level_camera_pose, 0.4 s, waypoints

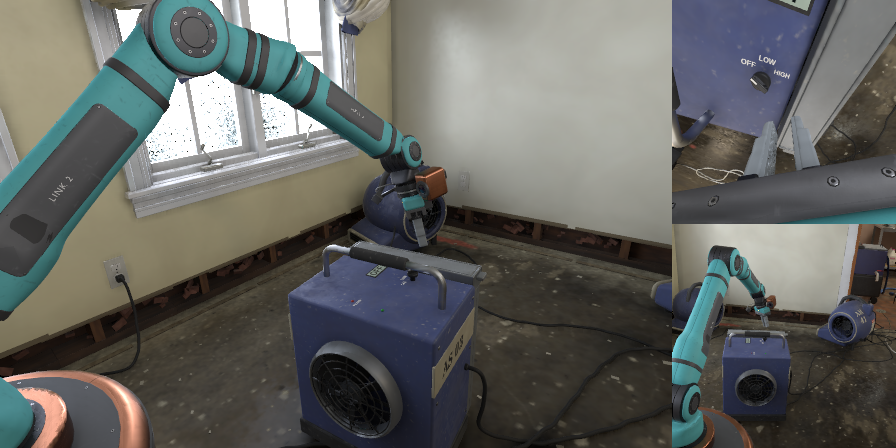R 193 418 949, 21 96 -17, 9 16 98, 18. Camera 983, -2 35 93, 100 6 0
R548605487521596483509516598018

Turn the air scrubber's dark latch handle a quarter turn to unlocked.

R559609498527591470540518590008
